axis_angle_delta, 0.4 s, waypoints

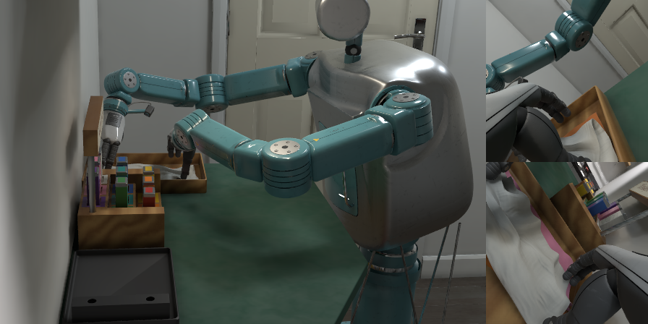R 708 -153 822, 25 -1 -97, 21 98 4, 62, tips 15 8 124, 21 85 126, 4 85 125. L 533 -115 837, 2 -39 -92, -5 92 -39, 67, tips 15 -6 124, 21 -87 125, 4 -88 125. Base. Camera 883 1522 1416, -28 -90 -32, -96 29 4

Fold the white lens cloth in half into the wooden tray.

right position: 0.0 0.0 0.0; rotation: -0.96 0.28 -0.09 0.4; gripper: 7.2; thumb: 0.0 -0.4 0.0; index: 0.1 0.7 -0.1; middle: 0.0 0.4 0.0
left position: 0.0 0.0 -0.1; rotation: -0.81 0.39 0.44 0.1; gripper: 6.8; thumb: 0.1 0.1 0.1; index: 0.0 -0.1 0.0; middle: -0.1 0.0 0.1
base: 0.0 0.0 0.0
